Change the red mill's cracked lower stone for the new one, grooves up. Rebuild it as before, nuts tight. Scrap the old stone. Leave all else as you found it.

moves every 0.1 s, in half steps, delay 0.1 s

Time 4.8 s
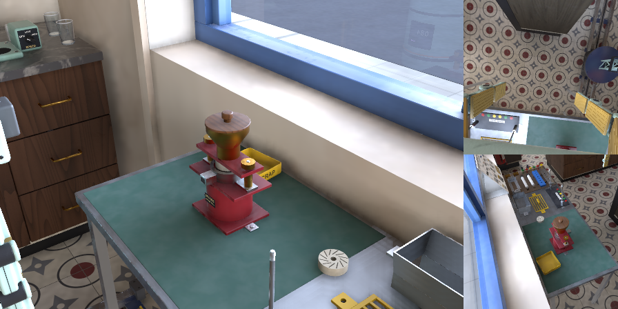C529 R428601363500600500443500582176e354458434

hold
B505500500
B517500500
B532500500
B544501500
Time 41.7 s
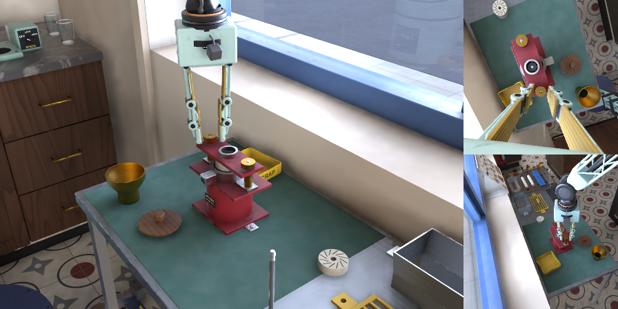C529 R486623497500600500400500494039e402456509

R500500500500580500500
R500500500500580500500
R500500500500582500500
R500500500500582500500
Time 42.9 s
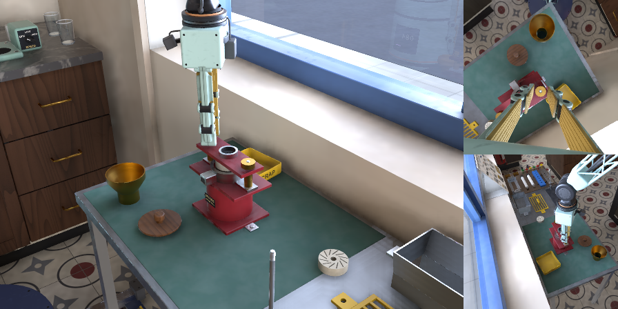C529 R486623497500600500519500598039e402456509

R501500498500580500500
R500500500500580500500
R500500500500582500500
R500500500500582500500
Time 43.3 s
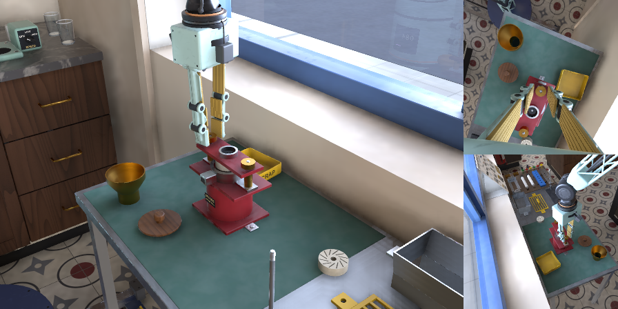C529 R486623497500600500571500570039e402456509

R500500500500580500500
R500500500501580498500
R500500500501582498500
R500500500500582500500
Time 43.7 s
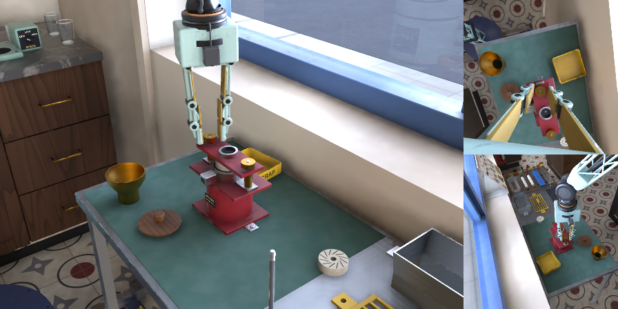C529 R486623497500600500599500517039e402456509

R500500500500572500461
R500500500500546500500
R500498500500512500500
R500500500500468500500
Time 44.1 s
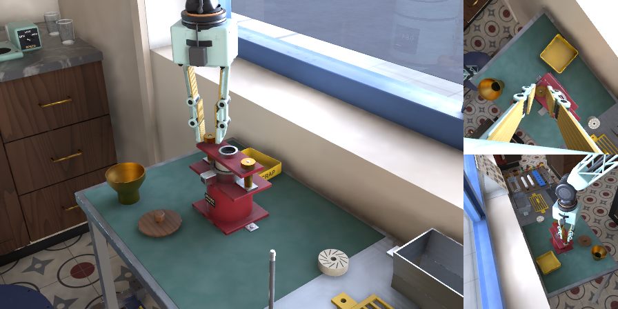C529 R486623497500600500597500474028e402456509

R500500500500434500500
R500500500500420500500
R500500500500418500500
R500500500500418500500
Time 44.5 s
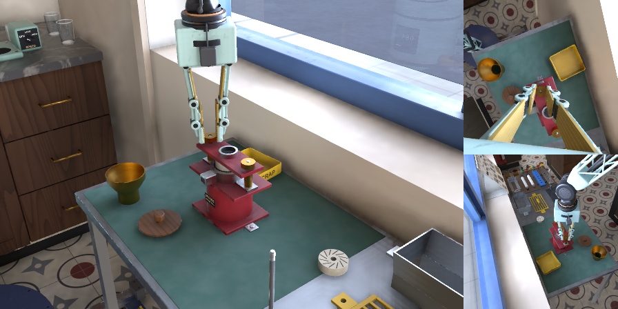C529 R486623497500600500598500520027e402456509

R500500500500418500500
R500500500500418500500
R500500500500418500500
R500500500500420500500
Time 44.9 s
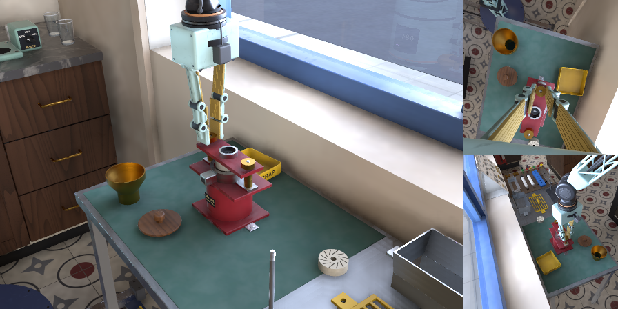C529 R486623497500600500569500573027e402456508

R500500500500420500500
R500500500500420500500
R500500500498418499500
R500500500500418500500
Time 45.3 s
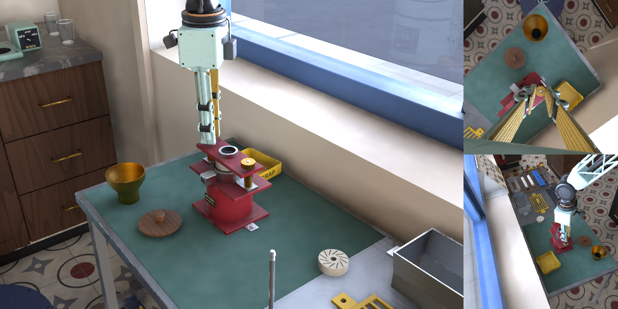C529 R486623497500600500515500599027e402456508

R500500500500418500500
R500500500498420499500
R500500500498420499500
R500500500500418500500
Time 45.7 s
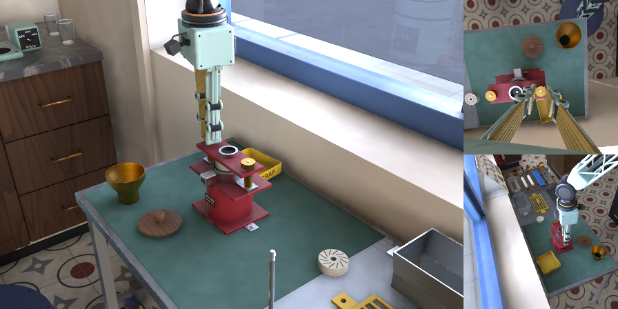C529 R486623497500600500456500590027e402456509

R500500500498418499500
R500500500498420499500
R500500500500420500500
R500498500500418500500
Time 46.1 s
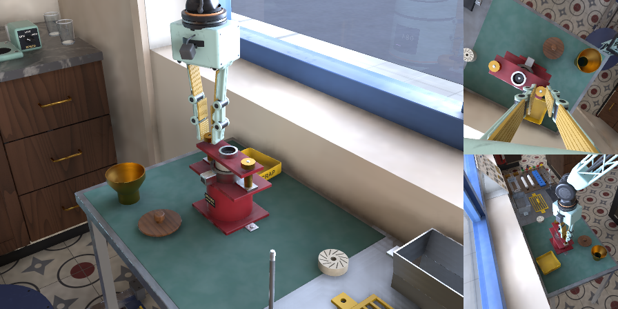C529 R486623497500600500413500549027e402456509

R500498500498418499500
R500498500500420500500
R501498498500418500500
R501496498498418499500
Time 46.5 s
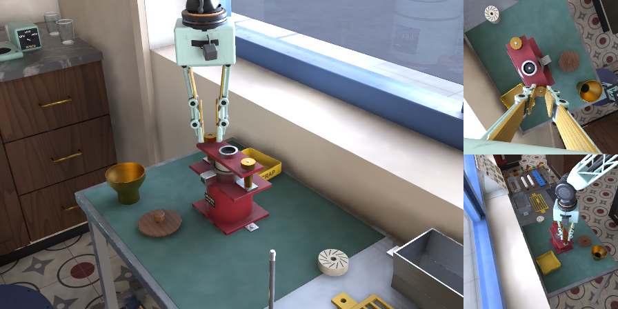C529 R486623497500600500400500491027e402456509

R500496500498420499500
R500498500500420500500
R500500500500418500500
R500500500500418500500
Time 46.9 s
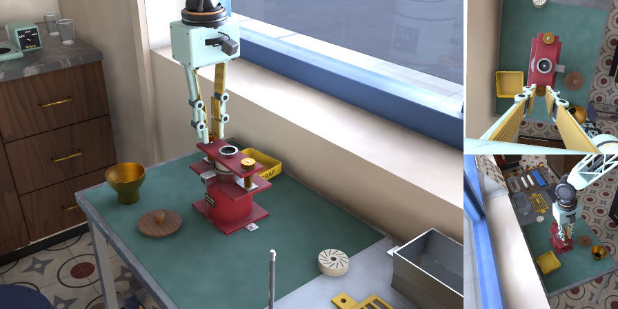C529 R486622497500600500423500436027e402456509

R500498500500420500500
R500498500500432500500
R500498500500458500500
R500498500500482500500
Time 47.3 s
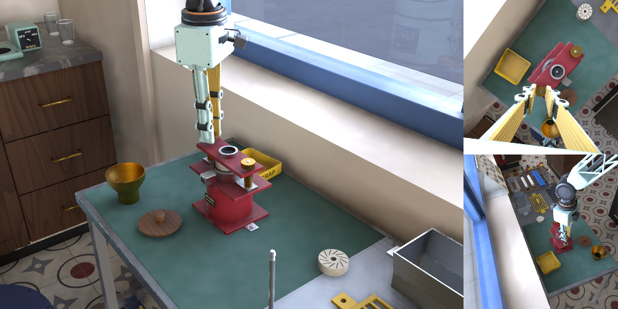C529 R486622497500600500467500406027e402456509

R500498500500494500500
hold
hold
hold
R500482500500504500500
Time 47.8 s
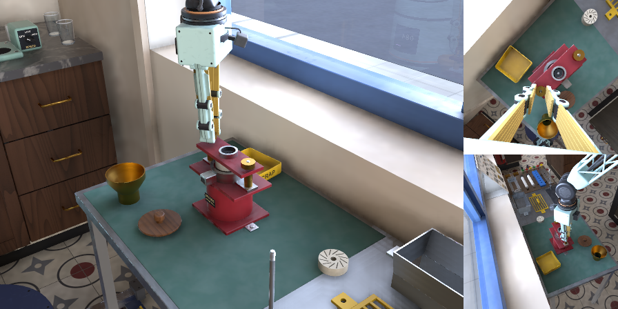C529 R486622497500600500472500404027e402456509

R498462499500512500500
R486450501500538500500
R471454502500564500500
R456464505500576500500
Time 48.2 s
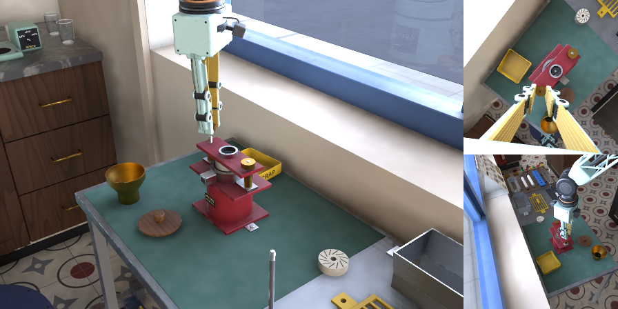C529 R485615497501600500459500409027e398452509

R448478508502578501500
R446500507501578503500
R447518505501578503500
R453534506501578503500
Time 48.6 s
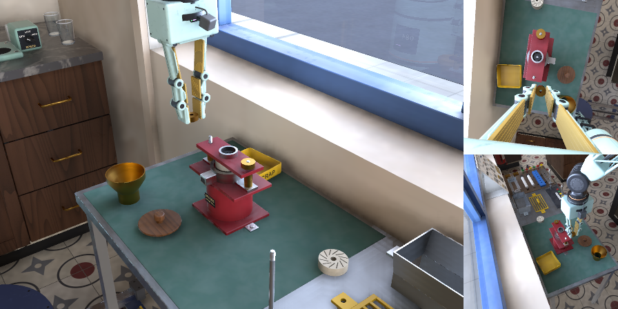C529 R475611498502600500416501445027e388446510

R461544504501578503500
R470550504501580503500
R477554504502580501500
R480556503502578501500
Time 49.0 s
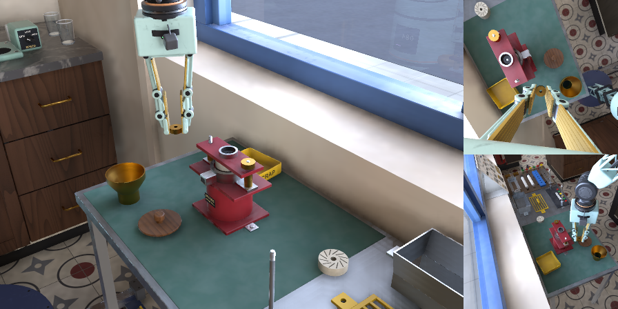C529 R467620499501600500400501501027e389446510

R486556501500578500500
R488558500500578500500
R490558501500578500500
R490558501500578500500
